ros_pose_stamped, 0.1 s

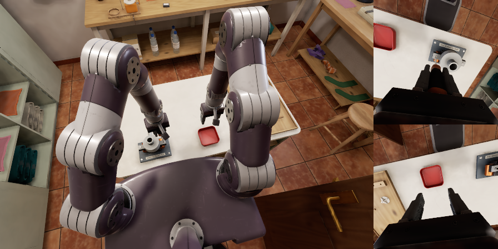R 364 -217 225, -1 0 -100, 0 100 0, 60. L 356 30 221, 1 1 -100, -10 99 0, 30. Base. Head -13 63. Camera 3 -16 950, 44 -11 -89, -23 -97 0
right_pose: {position: {x: 0.3638, y: -0.2166, z: 0.2255}, orientation: {x: 0.002, y: -1.000, z: -0.002, w: 0.003}}
right_gripper: {position: 0.0599}
left_pose: {position: {x: 0.3559, y: 0.0297, z: 0.2212}, orientation: {x: -0.051, y: 0.999, z: 0.002, w: 0.006}}
left_gripper: {position: 0.0302}
base: {forward: 0.0000, left: 0.0000, turn_left: 0.000}
head: {pan: -0.235, tilt: 1.098}

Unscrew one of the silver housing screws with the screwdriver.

right_pose: {position: {x: 0.3644, y: -0.2165, z: 0.2253}, orientation: {x: 0.002, y: -1.000, z: -0.002, w: 0.004}}
left_pose: {position: {x: 0.3550, y: 0.0294, z: 0.2175}, orientation: {x: -0.304, y: 0.953, z: 0.000, w: 0.004}}
left_gripper: {position: 0.0000}
